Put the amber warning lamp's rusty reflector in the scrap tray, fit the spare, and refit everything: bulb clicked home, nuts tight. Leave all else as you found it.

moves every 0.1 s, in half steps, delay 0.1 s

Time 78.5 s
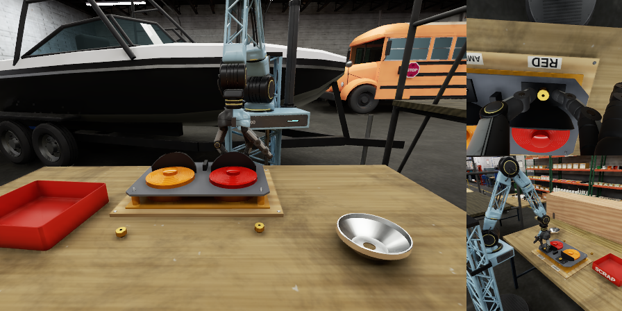C518 R499567454500600500600500497028t500473676i530625657m500525678r470625657e510397512

R488500465e498510478
R471500471
R461500493
R484498512
R516500523
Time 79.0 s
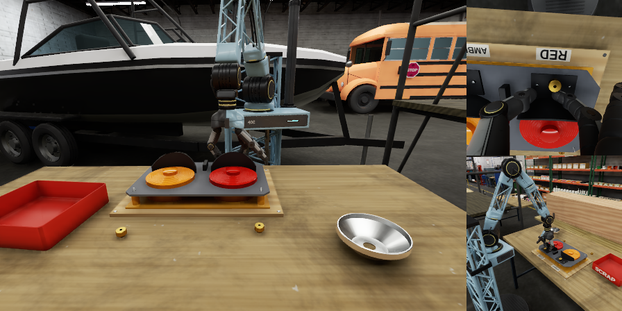C518 R493566450500600500600500497030t500473676i530625657m500527678r470625657e508399509

R523500535
R509500542m500497500
R485500542
R476502533m500494499
R500502523m500492498
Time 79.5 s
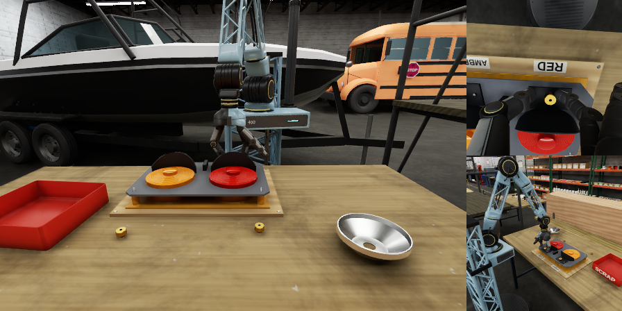C518 R495566458500600500600500497034t500473676i530625657m500531680r470625657e510397513

R532500507m500492498
R535498481m500497499
R517500462m500501500
R502502468
R499500487
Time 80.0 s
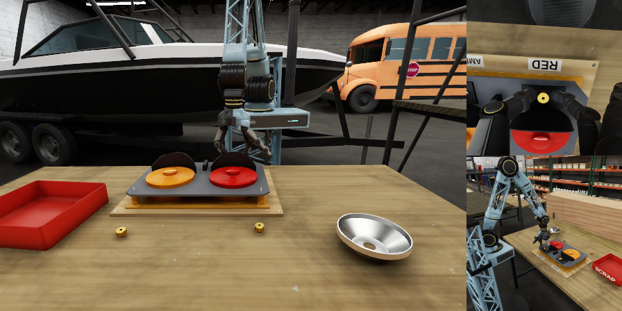C518 R499567455500600500600500497027t500473676i530625657m500523678r470625657e511397512

Rm500501500
hold
R500500500500506500500
R500500500500534500500
R500500500500560500500
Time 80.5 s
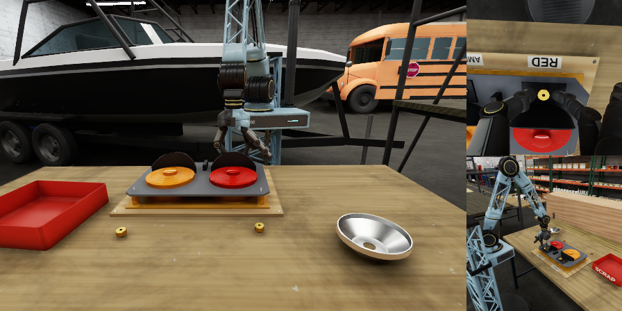C518 R499566454500600500600500493028t500473676i530625657m500524678r470625657e511397511

R500500500500548500500
R500500500
hold
hold
R500502500500498500500t500502500m500499500
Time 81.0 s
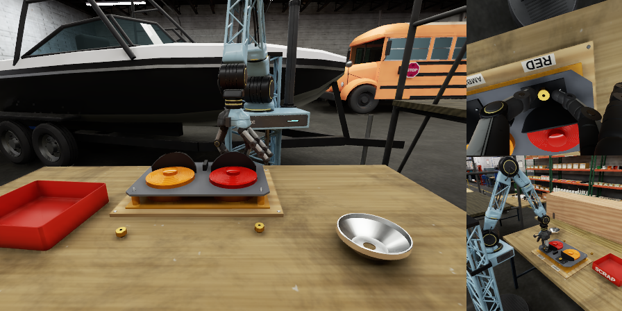C518 R499567454500600500594500466028t500473676i530625657m500525678r470625657e514397510

R500502500499496498500t500505500m500496500
R500502500499496498500
R500500500500494500500t500505500m500496500
Rt500502499m500499499r500499500
R502500499500490500500t500506498i500497502m500492497r500497502
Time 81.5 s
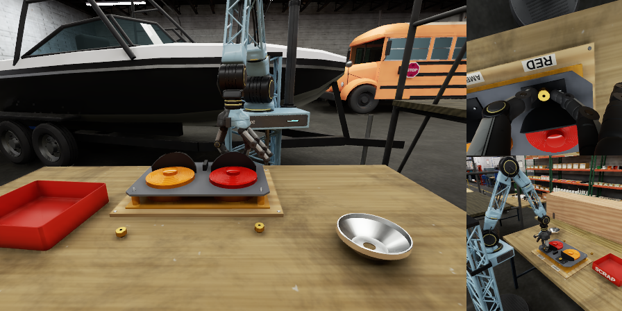C518 R499567454500600500595500470022t500476676i530625657m500521678r470625657e513397510

R500500500500464500500t500511496i500494505m500484494r500493506
R500500500500436500500t500514495i500492507m500482493r500492506
R500500500500422500500t500514495i500492506m500482493r500492506
R500498500500420500500t500514495i500492506r500492506
R500498500500422500500i500492506r500492505
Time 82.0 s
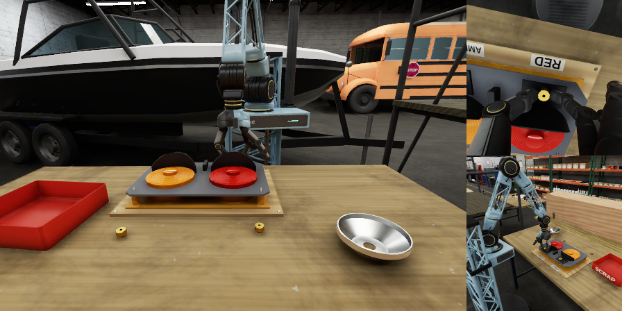C518 R499567454500600500599500517018t500477676i530616665m500519677r470615664e509397511

R500498500500426500500i500492505r500492505
R500494500500454500500i500492505r500492505
R500492500498484501500i500493504r500492505
R502492499i500493504m500482493r500492504
Ri500493504r500492504
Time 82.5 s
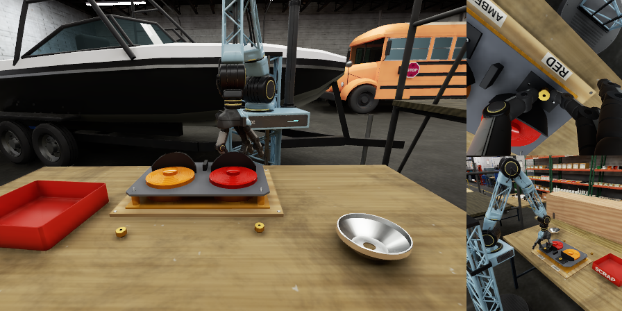C518 R499567454500600500582500557018t500477676i530605672m500519677r470604672e505398513

Rr500492504
hold
Rt500510496m500486495r500498501
R500496500500502500500t500503499i500501500m500495499r500502499
R500500500500504500500t500499500i500501499m500501500r500504498
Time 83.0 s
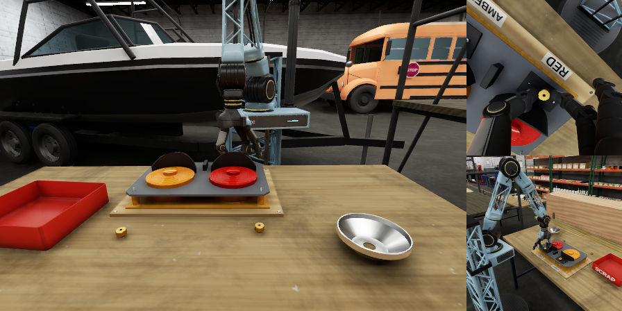C518 R499567454500600500583500556019t500477676i530599675m500520677r470595676e505398513

R500500500500504500500i500501499
R500500500500510500500t500499500r500502499
R501500502500536500500t500499500m500501500
R501500502500564500500t500497500m500502500
R502500499500580500500
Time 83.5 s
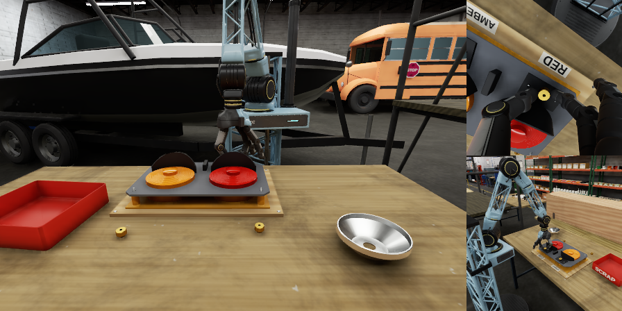C518 R499567454500600500592500539023t500475676i530600674m500522678r470599674e506398513

R500500500500582500500i500502499r500502499
R500500500500580500500i500513492m500501500r500513493
R500500500500576500500i500516490m500501500r500519488
R500500500500548500500i500516489m500501500r500519487
Ri500513490m500501500r500513490
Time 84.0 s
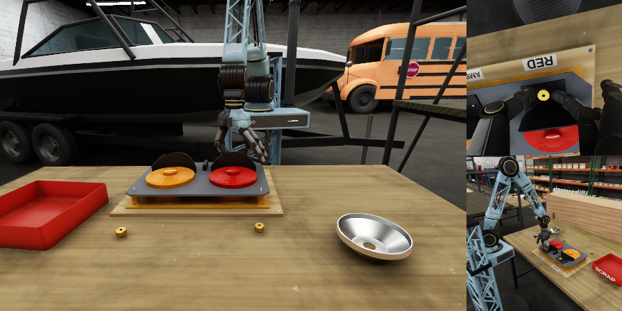C518 R499567454500600500595500469027t500473676i530612667m500524678r470612666e513397511

Ri500509492m500501500r500508494
Ri500507495
Rt500502500i500504497m500499500r500504497
Rt500506500m500495500
R500502500502496499500
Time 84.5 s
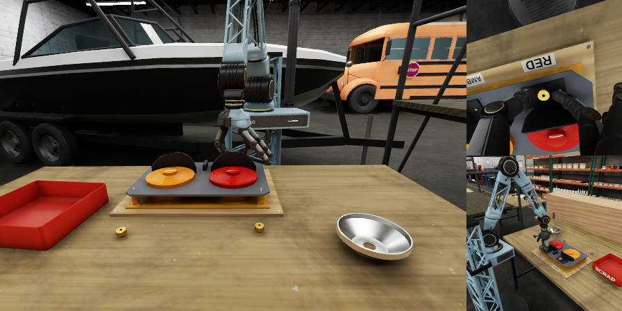C518 R499567454500600500594500467027t500474676i530625657m500524678r470624657e513397511

R500502500502494499500m500495500
R500500500500496500500t500502499i500499501m500498499r500499501
R500500500500496500500t500506498i500497503m500492497r500495504
R502500499500490500500t500511495i500493506m500485493r500493506
R500500500500464500500t500513495i500491507m500482493r500493506
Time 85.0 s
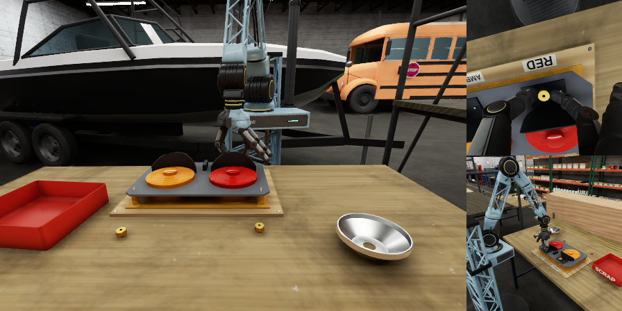C518 R499567454500600500596500471019t500477676i530623658m500520677r470622659e513397510

R500498500500436500500t500514495i500492507m500482493r500492506
R500498500500422500500i500492506m500482493r500492506
R500498500500420500500i500492505r500492506
R502498499500420500500i500492505r500492505
R502498499500426500500i500492505r500492505
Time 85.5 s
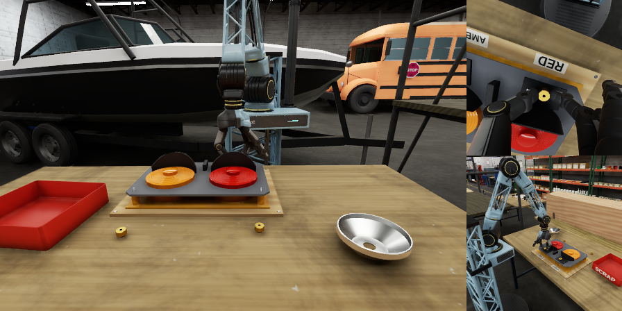C518 R499567454500600500595500531017t500478676i530610668m500519677r470611668e508398512

R500494500500454500500i500492505r500492505
R500492500i500492505r500492505
R502492499
hold
hold
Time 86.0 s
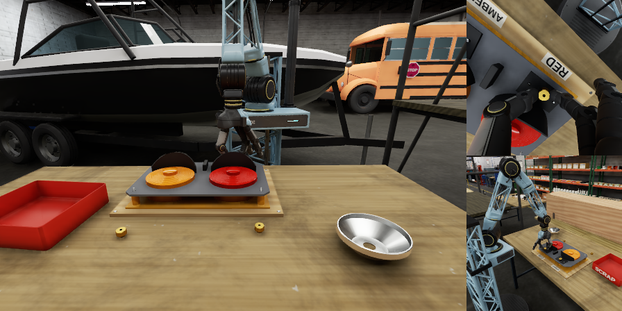C518 R499567454500600501583500556017t500478676i530600675m500519677r470600675e504398513

R502496499t500507498m500491497
R500500500498504501500t500500499i500501499m500499500r500501499
R500498500498506501500t500499500m500501500
R502498499500510500500
R502500499499538498500t500499500i500501500m500501500e517498494
R500500500499570498500t500499500
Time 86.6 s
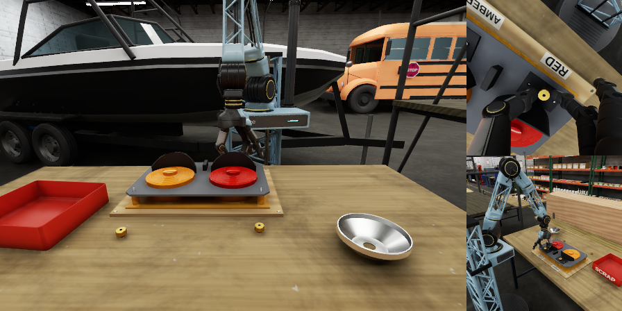C518 R499567454500600500587500550021t500476676i530600674m500521678r470600674e505398513

R501500502500584500500t500497500m500503500
R500500500502586499500t500497499
R500500500502586499500t500497499
R500500500500580500500t500499500
R500500500500550500500i500509495r500509495
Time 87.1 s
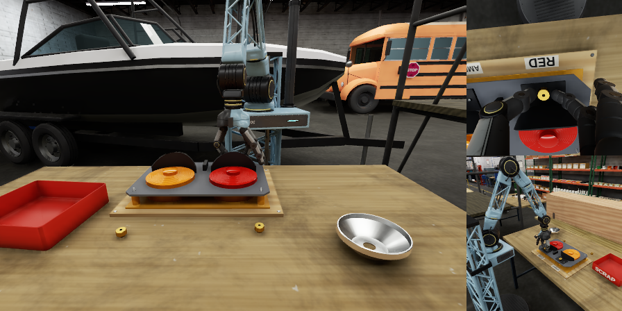C518 R499567454500600500597500475027t500473675i530601674m500524678r470600674e512397511

Ri500512492m500501500r500516490
Ri500511493r500516489
Ri500513490r500514490
Rt500502500i500516487m500499500r500512491
R500500500500498500500t500505500m500495500
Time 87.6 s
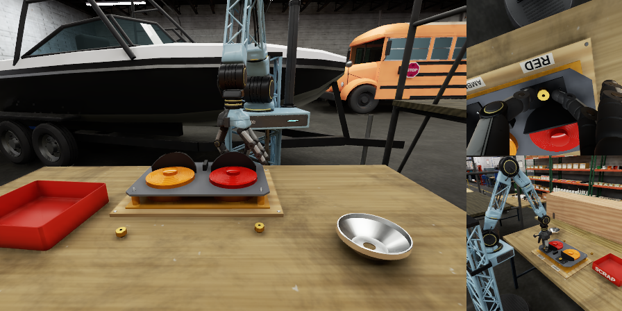C518 R499567454500600500592500461028t500473676i530615665m500524678r470619662e514397510

R501502502500496500500t500505500
R501502502500496500500t500505500
R500500500500494500500t500502499i500503497m500498499r500501499
Rt500505498i500501499m500492497r500498501
R500500500500490500500t500510496i500497503m500485494r500495505
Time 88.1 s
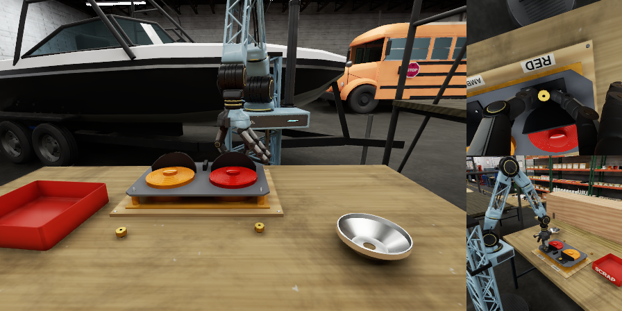C518 R499567454500600500594500465020t500476676i530621660m500520678r470623658e513397510

R500500500500462500500t500512495i500494505m500482492r500492507
R500498500498432501500t500514495i500492506m500482493r500492506
R500498500498418501500i500492506r500492506
R500498500501416502500t500513496i500494505r500492505
R500498500501416502500i500494504r500493504
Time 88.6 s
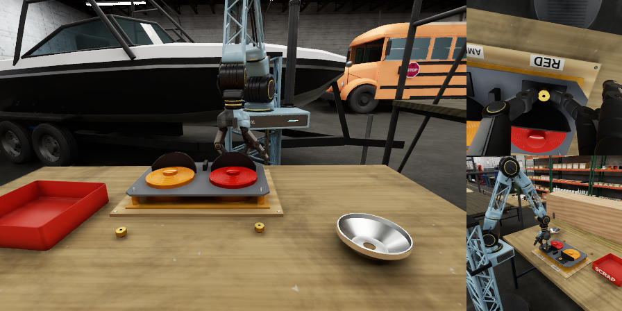C518 R499567454500600500599500514017t500478675i530612667m500518677r470612668e510397511

R500496500500422500500i500497502r500495503
R500494500500452500500r500493504
R502492499500482500500r500493504
hold
R500492500
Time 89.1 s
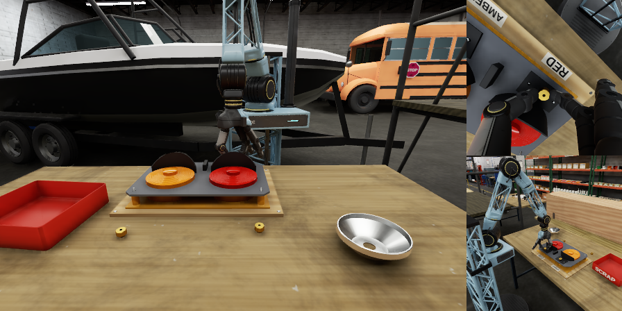C518 R499567454500600500582500557017t500478676i530606672m500519677r470601674e505398513

Rr500497501
hold
Rt500509496i500502499m500486494
R502496499500502500500t500503499i500501500m500495498r500501500
R502500499500504500500t500499500m500501500r500502499
R500500500500506500500
R500500500500510500500t500499500m500501500
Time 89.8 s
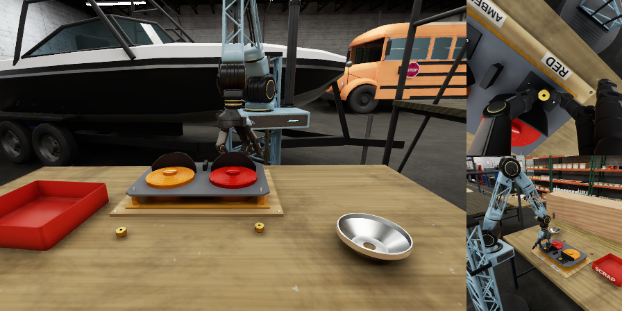C518 R499567454500600500583500556019t500477676i530606672m500520678r470599675e505398513

R501500502500538500500m500501500
R501500502500568500500t500497500m500503500
R503500501500584500500t500496500m500503500
R500500500500586500500
R498500501500586500500
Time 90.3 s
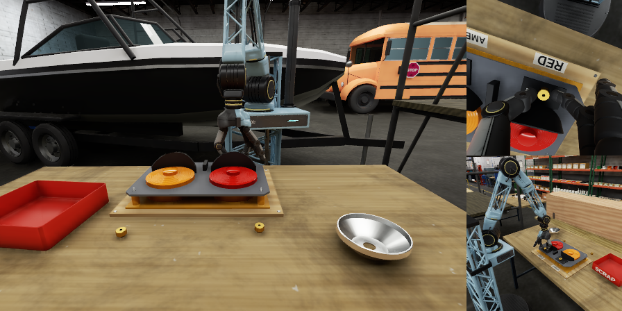C518 R499567454500600500599500515026t500474676i530605672m500523678r470600674e509397512

R500500500500580500500i500506496r500507496
R500500500500550500500t500500499i500512491r500515491
R500500500500518500500t500501500i500509494m500501500r500519488
Ri500512490r500517488
Ri500510492r500511491
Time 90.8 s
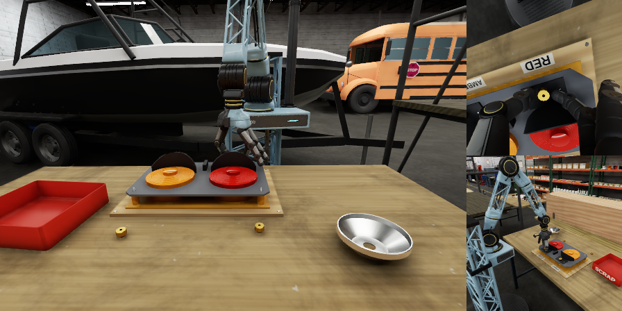C518 R499567454500600500592500461028t500472676i530612668m500524678r470612667e514397510

Rt500502500i500511491m500498500r500507494
R500500500500498500500t500505500m500495500
R500500500500496500500t500505500
R500500500500494500500t500502500m500499500
R500500500500494500500t500503498i500499500m500496498r500499501
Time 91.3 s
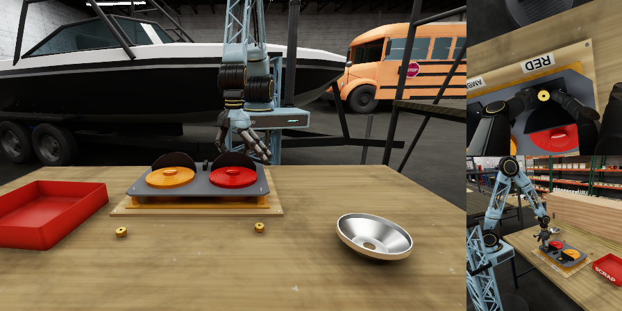C518 R499567454500600500593500463022t500476676i530624658m500521678r470624657e513397510

R502500499500496500500t500508497i500497503m500488496r500494505
R502500499500490500500t500513495i500493506m500481492r500493506
R500500500500462500500i500492506r500492506
R500498500500432500500t500514495i500491507m500483493r500492506
R500498500500418500500i500492506r500492506
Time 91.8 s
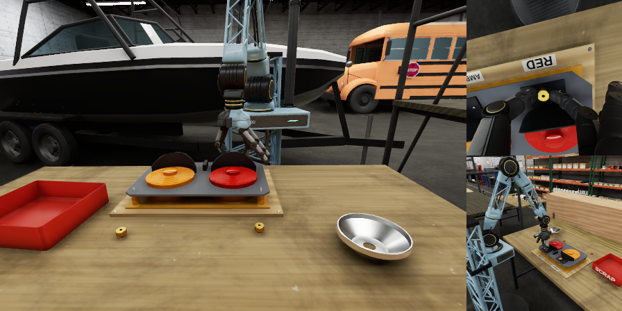C518 R499567454500600500597500476018t500477675i530617663m500518677r470618662e512397510

R500498500500416500500i500492505r500492505
R500498500500416500500i500496503r500492505
R500496500500422500500i500498501r500492505
R500494500500452500500i500497502r500492505
R500492500500482500500i500499501r500492505
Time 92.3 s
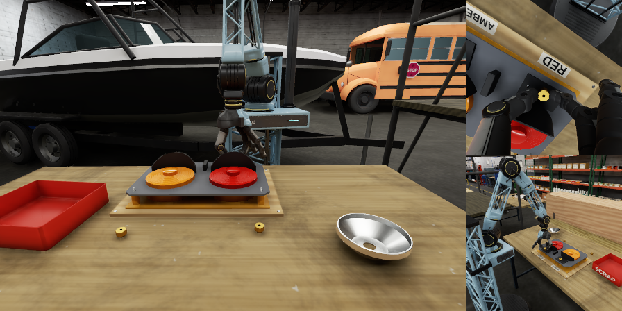C518 R499567454500600500587500550017t500477675i530609670m500518677r470606670e505398513

R502492499r500493504
hold
hold
R500496500498504501500t500507498i500501499m500491497r500500499
R500500500t500500499i500499501m500499500r500502499
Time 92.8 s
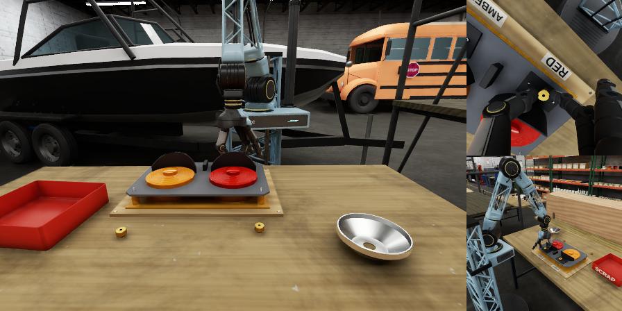C518 R499567454500600500582500557018t500477675i530606672m500518677r470598676e504398513

R502498499500506500500t500499500m500501500r500502499
R502498499500510500500t500499500
R500500500500536500500t500499500m500501500e519498496
R500500500500566500500i500502499m500501500r500502499
R500500500500580500500t500497500m500503500
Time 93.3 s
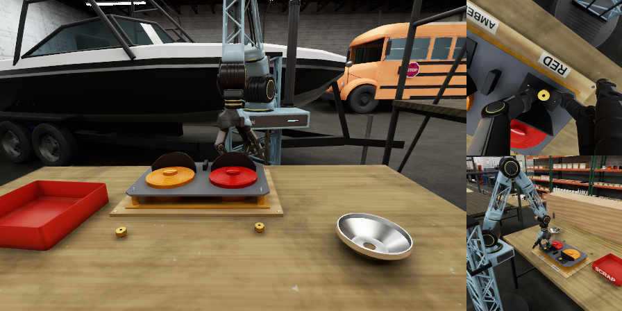C518 R499567454500600500592500539022t500475676i530604673m500521678r470600674e506397513

R500500500500582500500m500503499
R501500502500580500500m500502499
R500500500500574500500i500507495m500501500r500509495
R500500500500548500500i500512492m500501501r500515490
Ri500509493m500501501r500515490
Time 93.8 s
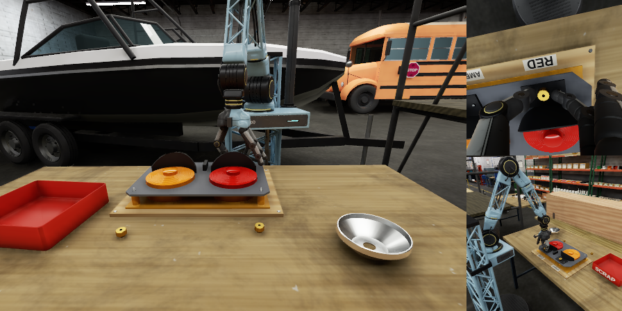C518 R499567454500600500595500469028t500473676i530607671m500524677r470605672e513397511

Ri500513490r500513490
Ri500509492r500510492
Rt500502500i500510492m500499500r500508493
R500500500500498500500t500505500m500495500
R500502500499496498500
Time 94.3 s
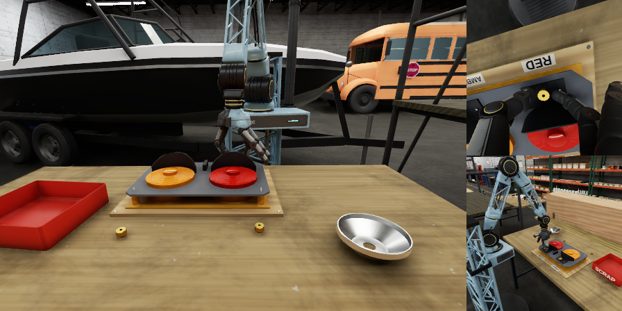C518 R499567454500600500594500467027t500473676i530621661m500524678r470623658e514397510

R500502500499494498500t500505500m500495500
R500500500500494500500t500501499i500501499m500498499
Rt500505498i500498501m500493497r500496503
R500500500500492500500t500510496i500495505m500485494r500494505
R500500500500464500500t500513495i500492507m500483493r500492506
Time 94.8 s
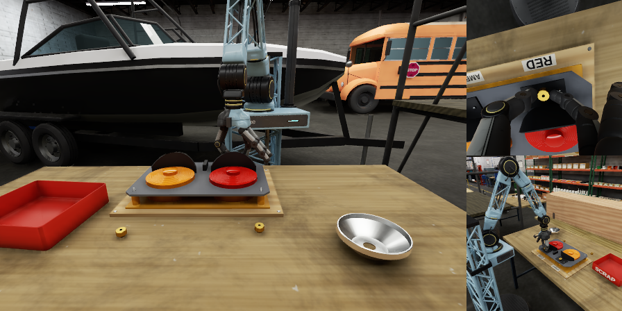C518 R499567454500600500596500471019t500476676i530621660m500519677r470623658e513397510

R500498500500436500500i500492506r500492506
R500498500500422500500t500513495i500492506m500483493r500492506
R500498500500420500500t500513496i500492505r500492505
R500498500501420502500i500493504r500492505
R500498500500426500500i500495503r500492505
